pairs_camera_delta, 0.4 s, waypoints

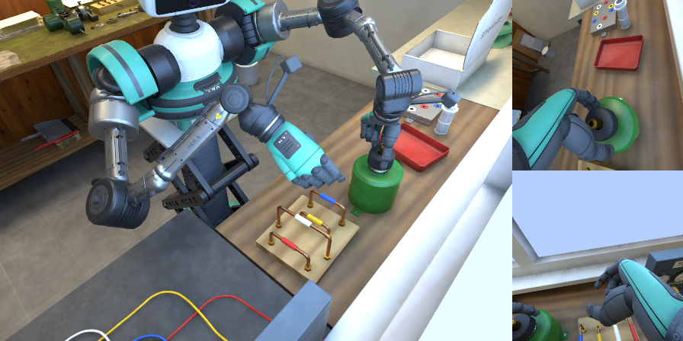R 145 -2 625, 67 35 66, 36 63 -69, 16, tips 15 25 124, 16 70 125, 6 43 75, -10 41 66, -21 39 59. L 297 -36 793, 1 87 49, -19 48 -86, 72, tips 16 -5 125, 23 -93 125, 6 -91 126, -10 -40 59, -22 -40 53. Base. Camera 1544, -6 -72 -69

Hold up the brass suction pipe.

R: position x=+0 y=+0 z=+0 thumb thumb_x=+0 thumb_y=+0 thumb_z=+0 index index_x=+0 index_y=+0 index_z=+0 middle middle_x=+0 middle_y=+0 middle_z=+0 ring ring_x=+0 ring_y=+0 ring_z=+0 little little_x=+0 little_y=+0 little_z=+0 | L: position x=+0 y=+0 z=-1 rotation rx=+0.4 ry=+9.1 rz=+8.4 grip=-1 thumb thumb_x=+0 thumb_y=+1 thumb_z=+0 index index_x=+0 index_y=+3 index_z=+0 middle middle_x=+0 middle_y=+1 middle_z=+0 ring ring_x=+0 ring_y=+0 ring_z=+4 little little_x=+1 little_y=+2 little_z=+6 | base forward=+0 left=+0 turn_left=+0.0
